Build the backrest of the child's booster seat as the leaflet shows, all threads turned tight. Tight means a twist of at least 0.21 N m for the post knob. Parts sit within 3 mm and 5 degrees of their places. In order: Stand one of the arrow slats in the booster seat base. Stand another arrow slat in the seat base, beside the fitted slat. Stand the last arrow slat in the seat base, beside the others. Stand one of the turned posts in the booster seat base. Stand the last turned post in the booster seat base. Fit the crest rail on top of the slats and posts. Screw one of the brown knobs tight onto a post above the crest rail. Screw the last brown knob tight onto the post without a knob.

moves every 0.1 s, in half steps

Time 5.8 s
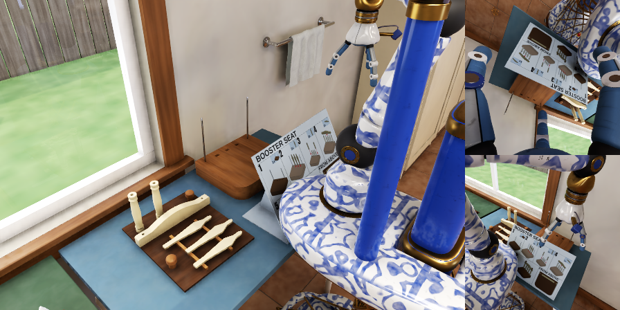C534 R594606517500600501432500427142t500418647i571541647m429541647e601546434

B509487493
B504495498
hold
hold
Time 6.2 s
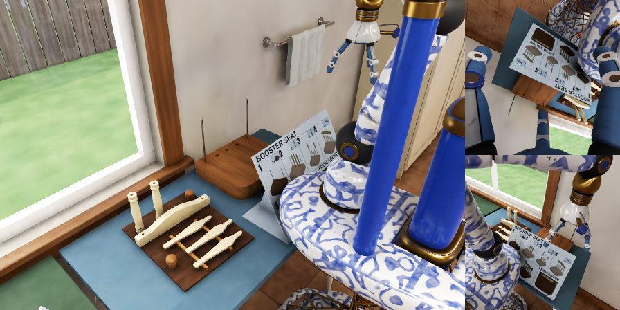C534 R595606519500600501432500427142t500418647i571541647m429541647e601546438

hold
hold
hold
R496502499499498502500
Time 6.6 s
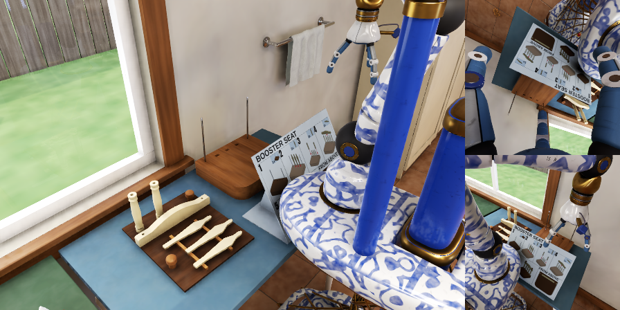C534 R595606519500600501432500427142t500418647i571541647m429541647e601546438

R482520498497490508500t500506500i495497500m505497500
R465540496496480516500t500512500i490494500m510494500
R446558491495472519500t500511500i490494500m510494500
R433566486492468523500t500509499i491495499m509495499
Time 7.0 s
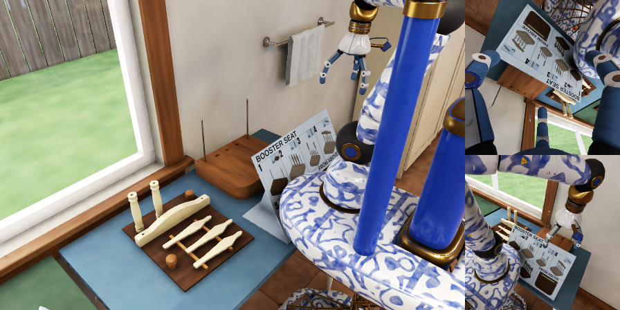C534 R585616518488599496446490417124t500430647i561535647m439535647e603547440

R424566481492466523500t500506500i491495500m509495500
R420562475493466519500t500505500i490495500m510495500
R415554470492468516500t500506500i490494500m510494500
R412546466490470516500t500507500i490494500m510494500
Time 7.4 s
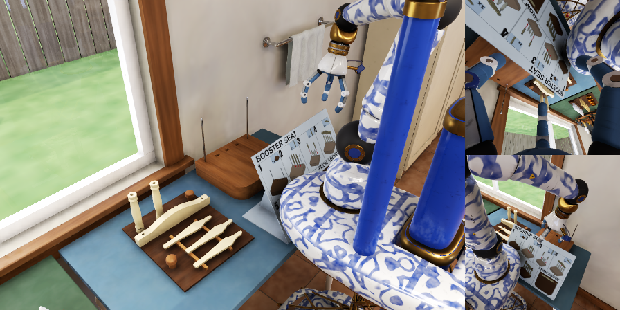C534 R567629512478596485470478407102t500437647i549529647m451529647e602546446

R410538461491470512500t500508500i490494500m510494500
R409532457494472511500t500508500i490494500m510494500
R408528454493472508500t500508500i490494500m510494500
R409526452494474506500t500508500i490494500m510494500
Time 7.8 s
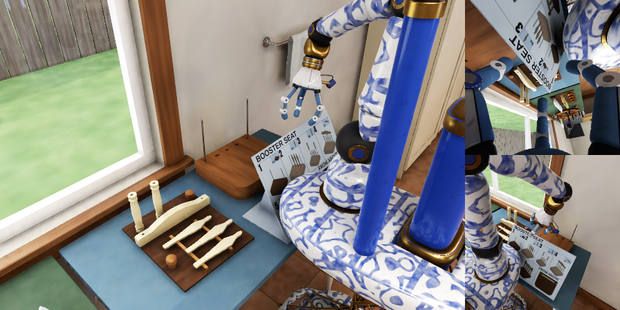C534 R547637502477594474493472404077t500447647i538522647m462522647e595544452

R409522450494474504500t500509500i489494500m511494500
R411520447495474502500t500510500i495497500m505497500
R410522444497476501500t500512500i495497500m505497500
R410524442500478500500t500512500
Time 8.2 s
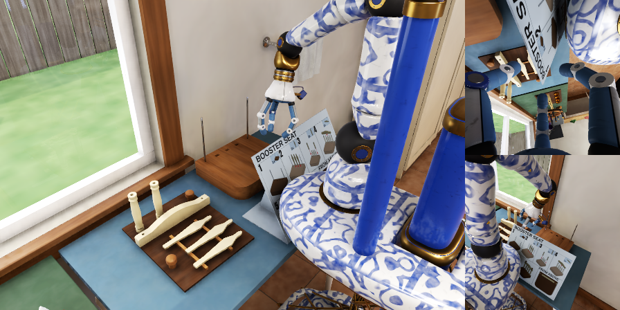C534 R527642490482593467511469406057t500460647i530517647m470517647e583543455

R413526439501478498500t500503500i494497499m506497499
R415530440503478499500t500511497i484491494m516491494
R417536440503478497500t500503500i500500499m500500499
R422540438505480498500t500503500i504502501m496502501
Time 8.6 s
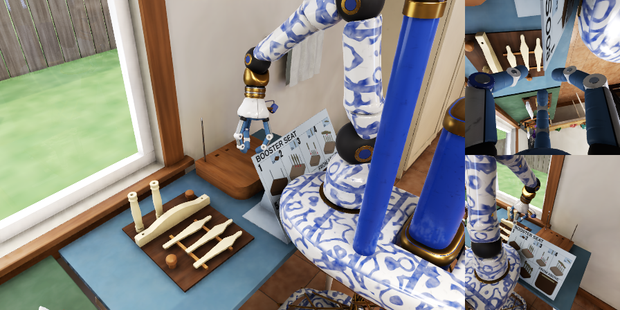C534 R509649477491594467526470408039t500468646i522513644m478513644e568544455

R424548439507480498500
R431554439510480497500
R436562441511482498500
R443570441513482498500e423528466
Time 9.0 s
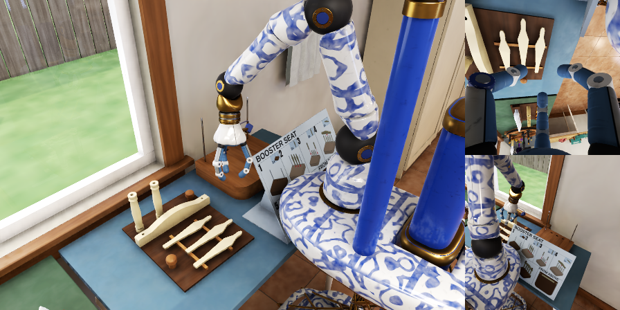C534 R495662464498596473539476411049t500467646i528516646m472516647e551548450

R450576444513482498500e423532460
R458582446515482499500
R469588451518482502500
R479592452520482503500
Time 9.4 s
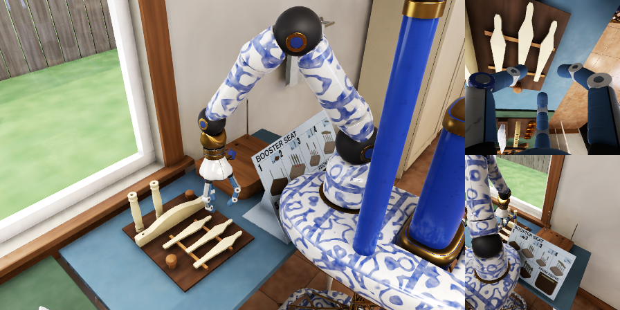C534 R486681453502599486551487415049t500467646i528516647m472516647e534556442

R495590456520482503500
R507584462519484505500
R515564471515488505500
R516542480511492504500
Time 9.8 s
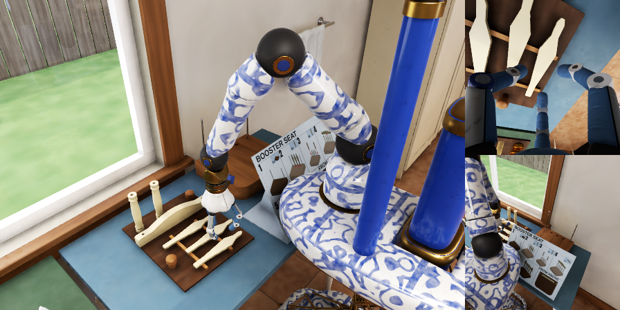C534 R488697445501600498560498420049t500467646i528516647m472516647e525564433

R510520491
hold
R502500501
R500500500
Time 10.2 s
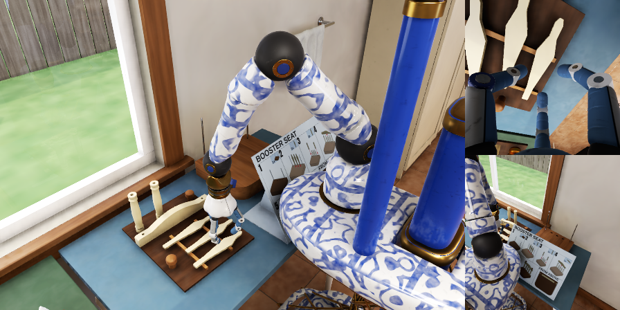C534 R489699445500600500561500421049t500467646i528516647m472516647e524565431

R497502497
R488518485
R479536475
R477544475
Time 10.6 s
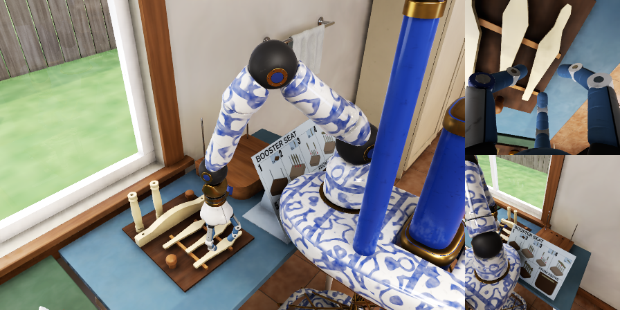C534 R485704441500600500561500421049t500467646i528516647m472516647e521568430

R482544479
R490540488
R496532494
R501518498
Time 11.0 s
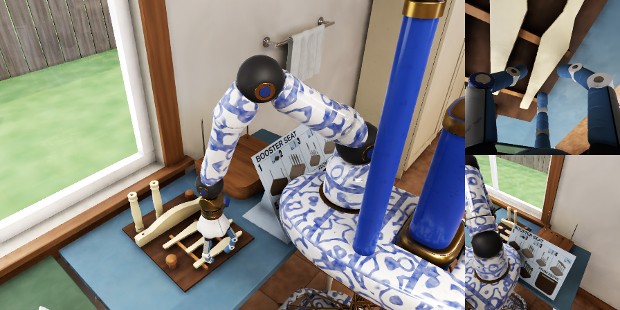C534 R484713438501600500561500421049t500467646i528516647m472516647e515575429

hold
hold
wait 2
Rt500502500i498499500m502499500
Rt500508500i493496500m507496500
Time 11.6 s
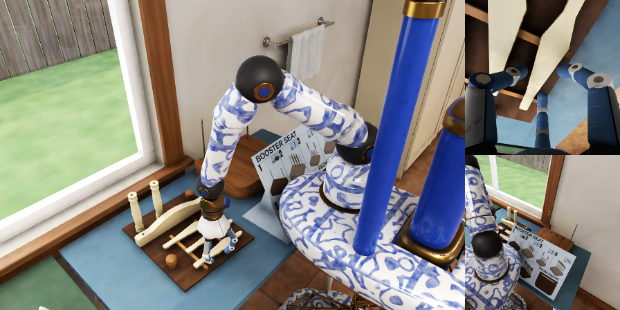C534 R484713438500600500561500421047t500468646i527516647m472516647e514576429

Rt500511500i490494500m510494500
Rt500501500i498499500m502499500
Rt500503499i495497498m505497498
hold
R501500498t500505499i495497499m505497499
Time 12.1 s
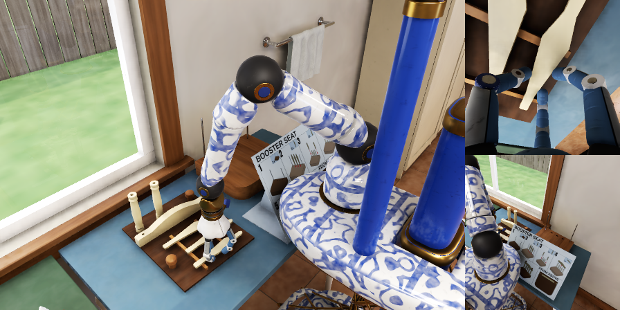C534 R484713438500600500561500421032t500474646i520512646m480512646e514576429

R507500492
R514500486
R512500490
hold
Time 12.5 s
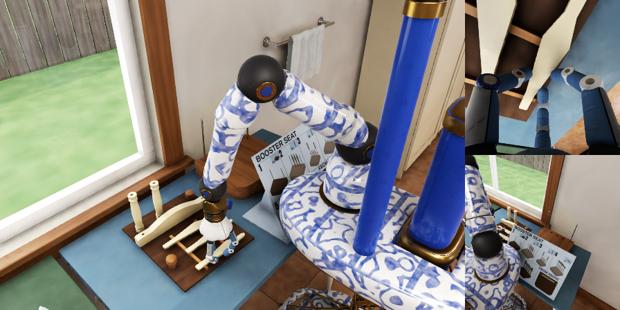C534 R486713436500600500561500421029t500475646i518512646m482511646e515575428

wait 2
Rt500502499i500499499m500499499
Rt500498500i504501500m496502500
R500498500t500494500i509504501m491504501
Rt500493500i510505501m490505501
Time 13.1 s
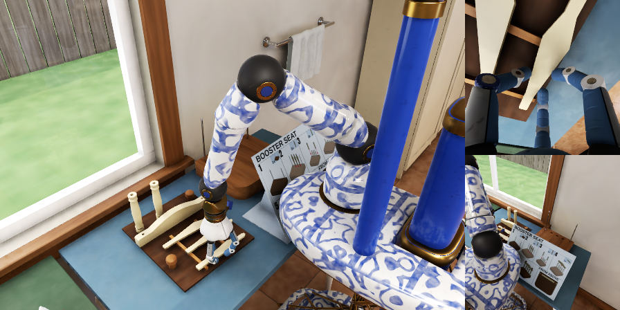C534 R486713436500600500561500421035t500473646i521513646m479513646e515575428

R500500500t500494500
hold
hold
hold
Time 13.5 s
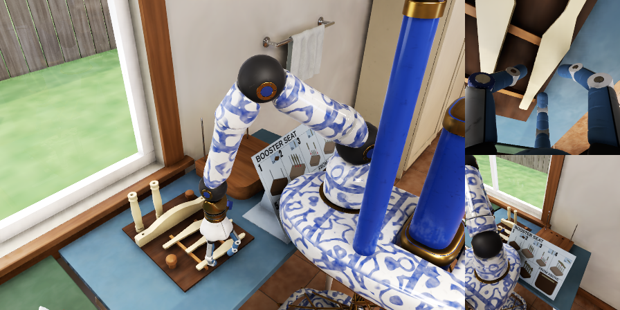C534 R486713436500600500561500421050t500467646i528517647m472517647e515575428

R502486501
R505464504
R513458511
R521470518
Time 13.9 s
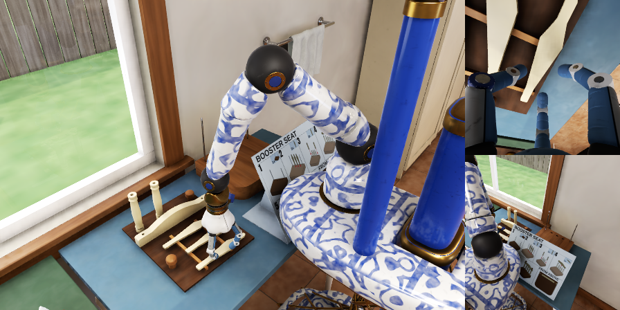C534 R488706438500600500561500421050t500467646i529517647m472517647e519570429

R517484517
R509492510
hold
hold
hold
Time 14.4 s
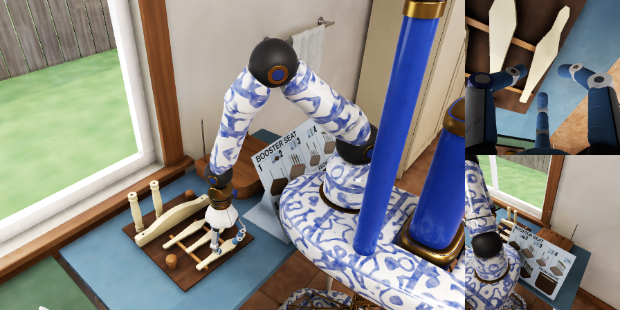C534 R489704440500600500561500421050t500467646i529517647m472517647e521568431

R500512500t500497500i503501500m497502500
R502524501500502500500
R502528501
R502528501i501501500e479518516
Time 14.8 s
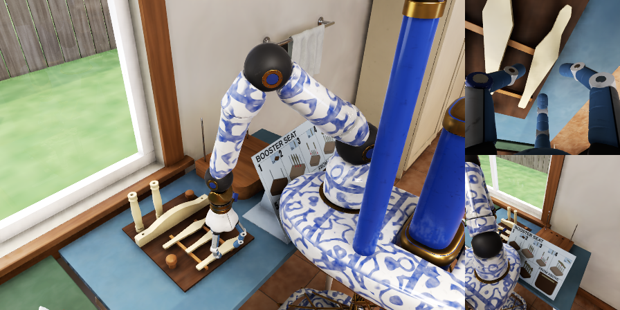C534 R490709440500600500560500420055t500464646i531518647m469518647e518571431

R502526501
R500522500
R500512500
hold
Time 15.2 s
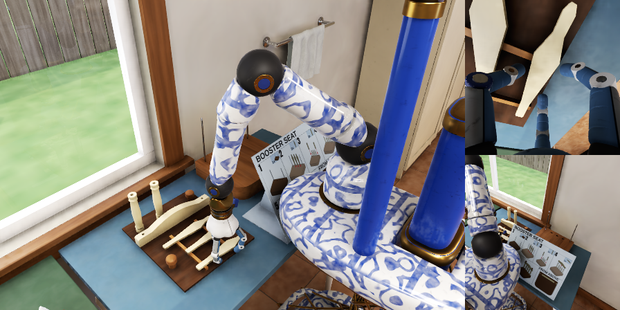C534 R490713440500600500560500420056t500464646i531518647m469518647e515574434

hold
Rt500502500i498498500m502498500
Rt500508500i493496500m507496500
Rt500512500i490494500m510494500
Rt500502499i497498499m503498499
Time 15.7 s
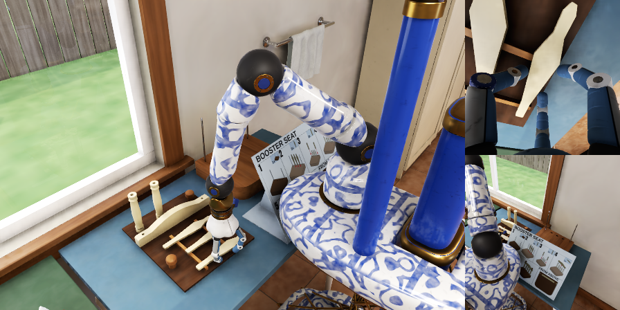C534 R490713440500600500560500420044t500471646i526515647m474515647e515574434

Rt500505499i492496498m507496498
Rt500508497i490494496m510494496
Ri490494496m510494496
Rt500509497i492494497m508494497
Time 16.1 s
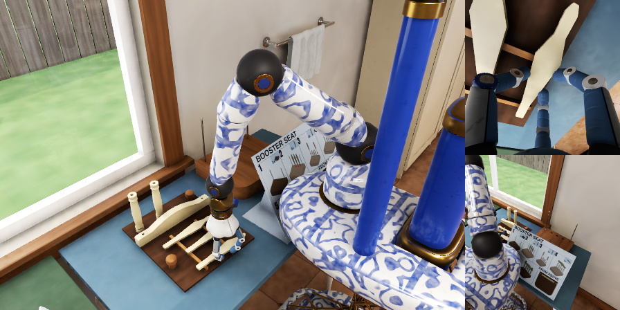C534 R490713440500600500560500420032t500472646i518513645m481513644e515574434

R500496500t500510497i496494498m504494498
R500478500i499493499m501494499
R500462500
R500460500
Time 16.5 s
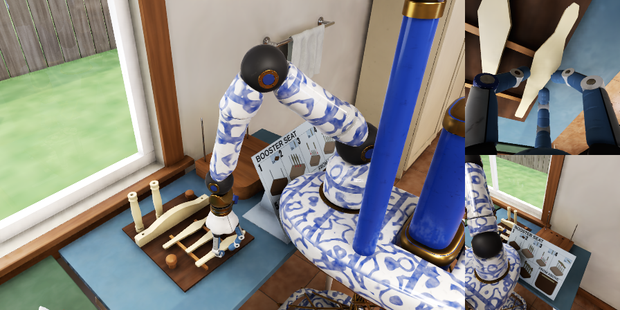C534 R490709440500600500560500420030t500472646i517512644m483512644e518571433

R500468500
R500482500i500492499m500494500
hold
hold
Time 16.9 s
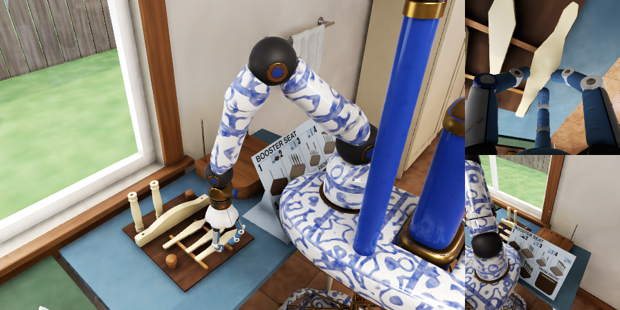C534 R490705440500600500560500420030t500472646i517512645m483512645e521568432

Ri500492499m499493499
R500496500500504500500
R492484504501518504500
R482468508502536511500
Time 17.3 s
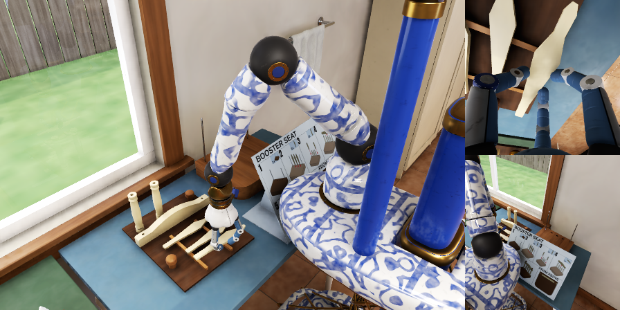C534 R489703440499600500555501417030t500471647i517511645m483511645e522567432

R470450519504554518500i501493499m498494499
R462436529504564525500
R459430536502568530500
R459430538500568534500e552470478
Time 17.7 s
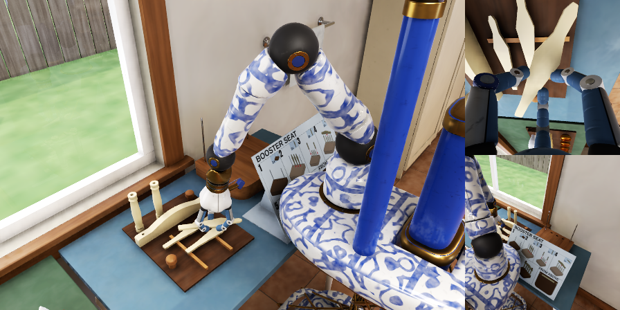C534 R481690446482598506511508401031t500471647i517511645m482511645e532559429

R460432539498566535500e548474483
R460436541493564536500e542478496
R462440546490564539500e535480504
R463440548488564538500
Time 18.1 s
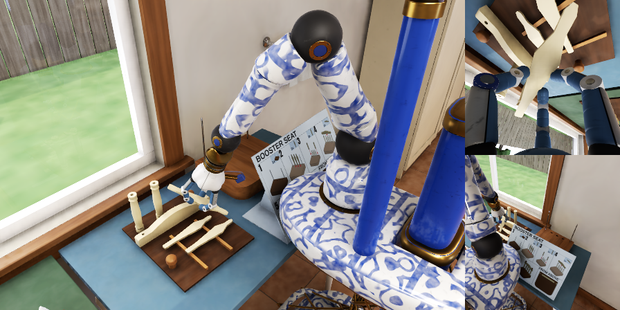C534 R471676456461591515461498408031t500471647i517511645m482511645e542554428

R465442551488562540500
R466444554490562541500
R473446558490562541500
R475446557490560541500
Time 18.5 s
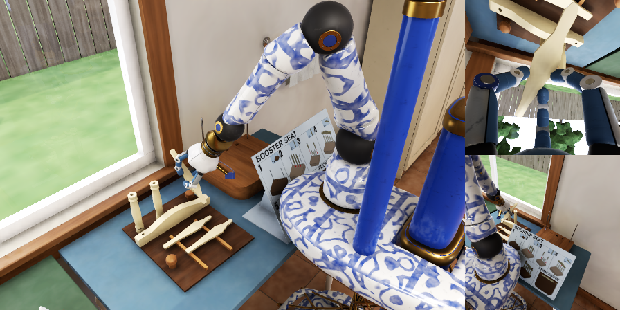C534 R464663468446579529427473438031t500471647i517511645m482511645e546551431

R480448561487560542500
R487450561487560542500
R493452561486560544500
R497456561488558547500
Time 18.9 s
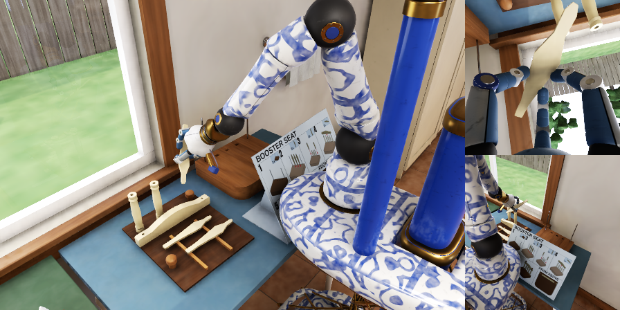C534 R460651482441565548421443479031t500471647i517511645m482511645e548549435

R500460564487556548500
R504462565484552550500
R510466572485550554500
R515470578484548556500
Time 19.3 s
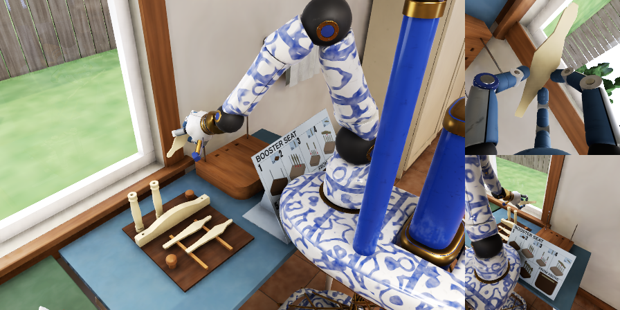C534 R462642498443549566447417516031t500471647i517511645m482511645e546550438

R521478582483544558500
R527482590485542560500
R531488596485538560500
R537494598485534560500
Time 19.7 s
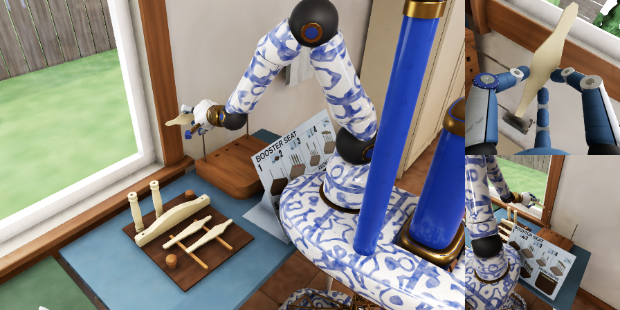C534 R467638518447534578496407537031t500471647i517511645m482511645e541552443

R541502600485530558500
R541510600486524557500e453528541
R541518598487520553500
R545526595487518553500
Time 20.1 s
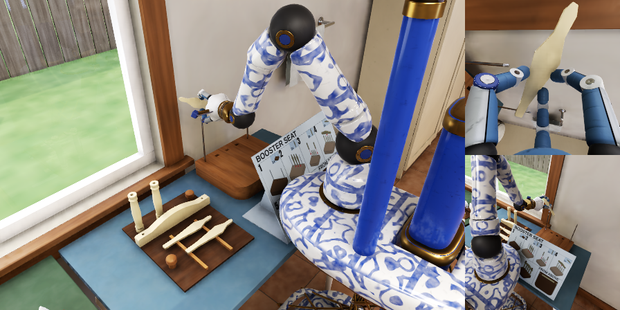C534 R476639541452521585542420543031t500471647i517511645m482511645e532557453

R543538592485514552500
R538548588484508551500
R529562579484502551500
R524574564482496551500
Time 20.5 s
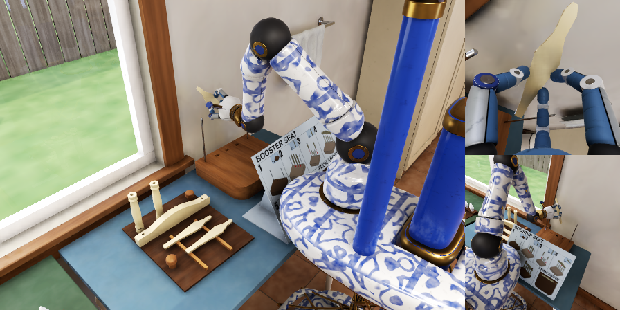C534 R484650560451512587571448547031t500471647i517511645m482511645e522569471

R512586543480490550500
R503592522478484549500e474594590
R495590496474476548500e484594579
R490580475473472546500
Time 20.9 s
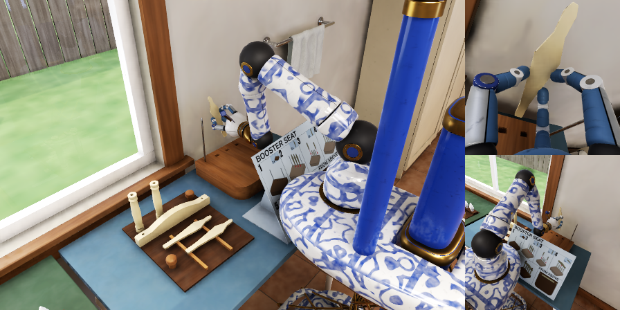C534 R485669565438505579578487562031t500471647i517511645m482511645e517589491

R496552471478476537500
R501526475484482526500
R499508485493488514500
hold
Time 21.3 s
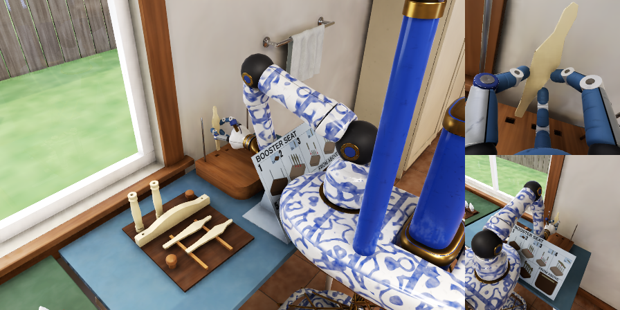C534 R484676560428500569569511572031t500471647i517511645m482511645e518598500

R500500500
hold
R500500500
R499502497
R500506494
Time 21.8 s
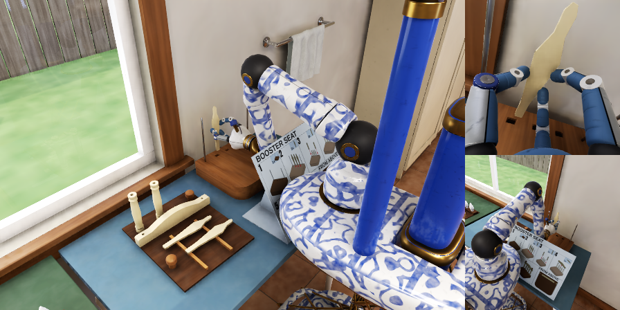C534 R484677560427500569568510572031t500471647i517511645m482511645e518599500

R501508492502500501500
R500508494
R498508493
R500510494
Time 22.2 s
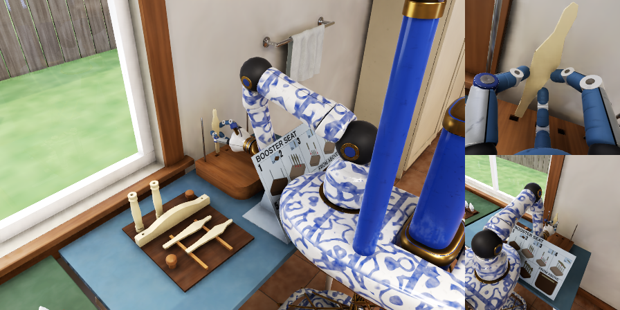C534 R484679558427499569568510572031t500471647i517511645m482511645e517601500

R499512496
R499510497501500503500
R499510497
R501510498
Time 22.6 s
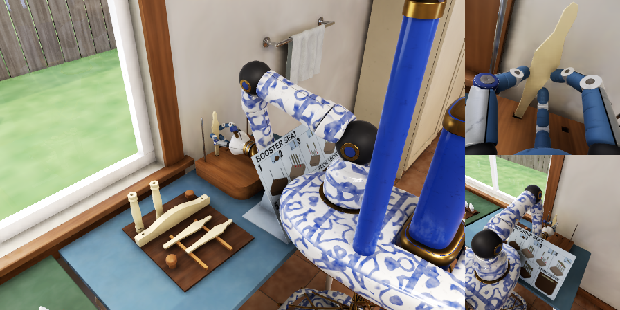C534 R484681558427498569568510572031t500471647i517511645m482511645e516604501

R500510500
R500510500
R500510500
R500512500
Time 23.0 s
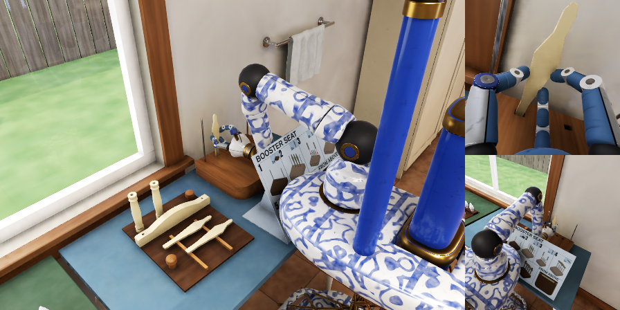C534 R484683557427498569568510572031t500471647i517511645m482511645e516606501

R500512500
R500510500e494510498
R500510500e494510498
R501510498e496510499
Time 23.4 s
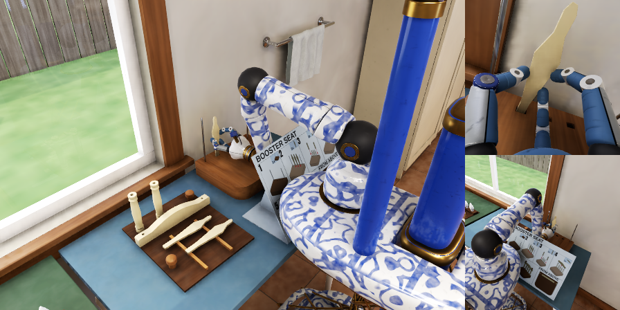C534 R484686558427498569568510572031t500471647i517511645m482511645e515609501

R501512498
R500512500
R500508500
hold
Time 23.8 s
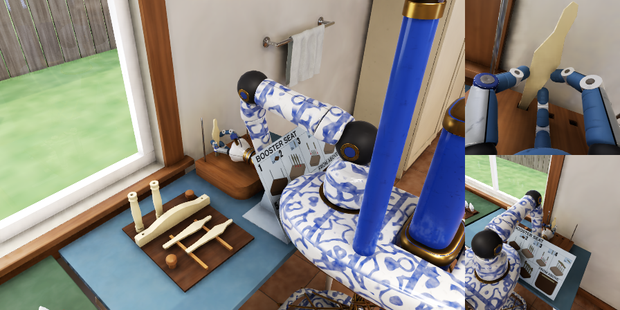C534 R484688557427498569568510572031t500471647i517511645m482511645e515611502

hold
Rt500506498i501497499m499497500
Rt500501500i499500500m500499500
Rt500499500i501500500m499500500
Rt500498500i502501500m498501500
Rt500498500m497501500
Rt500498499i503501500m496501500
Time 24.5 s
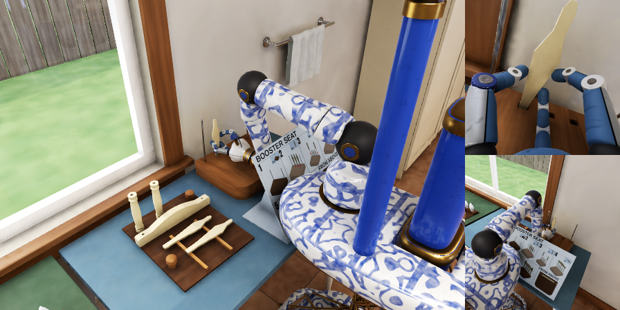C534 R484688557427498569568510572035t500469647i519513645m481513645e515611502

Rt500496500i508504501m492503501
Rt500497499i508504501m492504501
Rt500499500i507503501m493503501
Rm496502501
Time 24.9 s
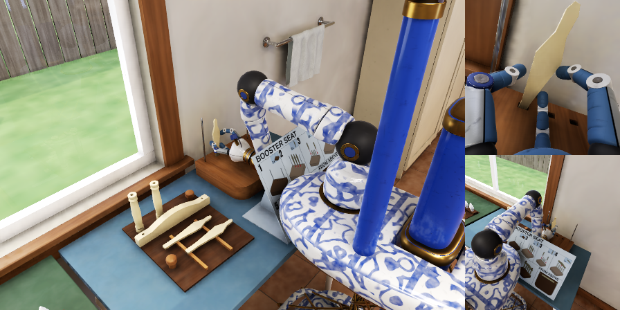C534 R484688557427498569568510572048t500465646i526516646m474516646e515611502

R508500495501498498500i503501501
R521500484501494498500
R529500489501484496500
R528498510505470491500m499500500
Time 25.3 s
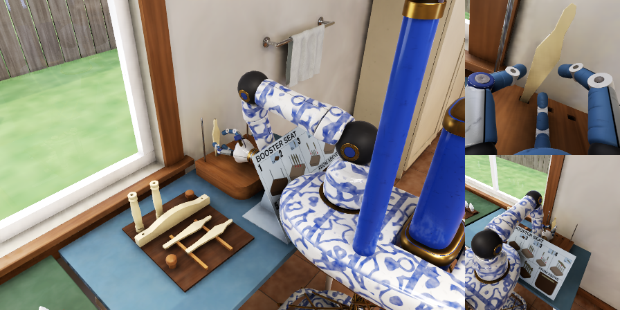C534 R487688555423499564564509576051t500466647i529517647m472517646e515612503

R529492532508468490500
R532484546508476490500e518508521
R534472553512486491500e519498519
R530458558515494493500e516488514
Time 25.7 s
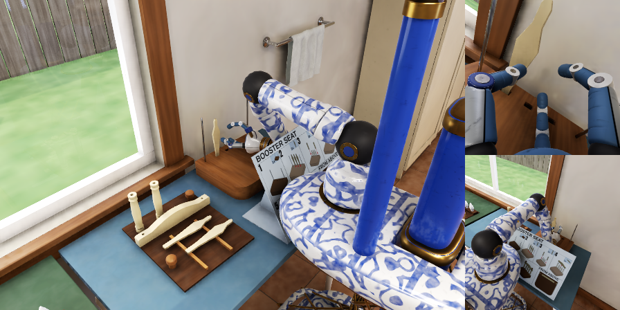C534 R494685564413501549549498587051t500466647i529517647m471517646e519613508

R519442554518502496500e511474504
R507428545520508497500e506462494
R492416533524510498500e497448480
R477408517526514499500e489440464
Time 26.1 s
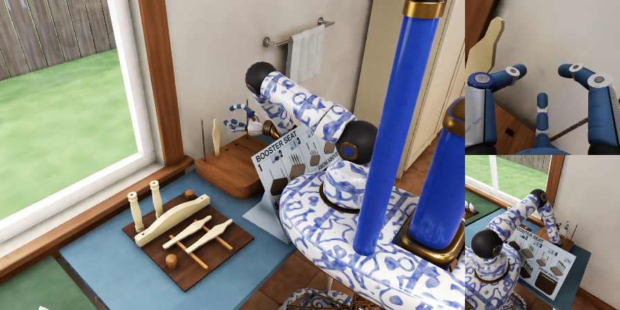C534 R496670574415496552552483584051t500466647i529517647m471517646e521605506

R462406499526516499500e483432447
R454408479527516497500e479430433
R448414462525516494500e479430422
R444422448524518492500e481432412
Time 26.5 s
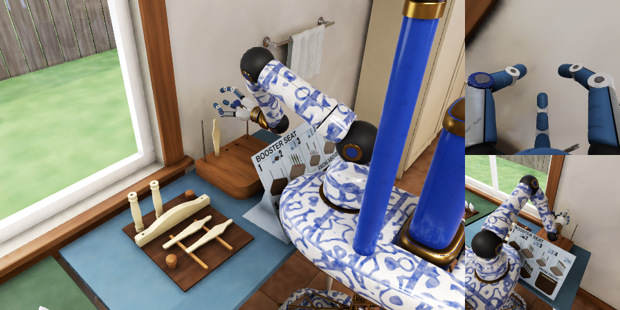C534 R487650570421488560560466572051t500466647i529517647m471517646e517590492

R443436435521518488500e486436404
R444448425519518483500e494440400
R447460417518516479500e500446400
R452474415518516474500e504454401
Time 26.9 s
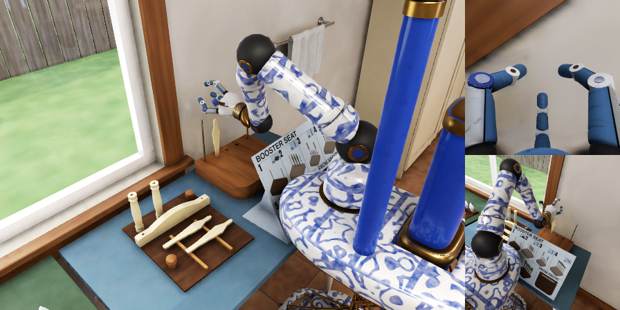C534 R475638554428488568563448558051t500466647i529517647m471517646e515576470

R457486412517514470500e511460404
R460496409515514465500e517466406
R465506409515514459500e522470408
R466514405515510452500e526474410
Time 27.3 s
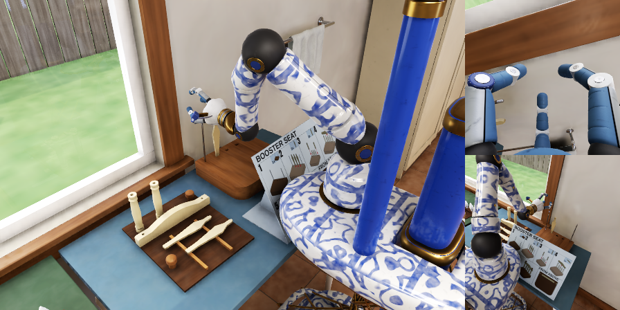C534 R466637535434498575552426544051t500466647i529517647m471517646e518568449

R469522404515506446500
R471528404515504442500
R473534403512498436500
R475536404511492434500
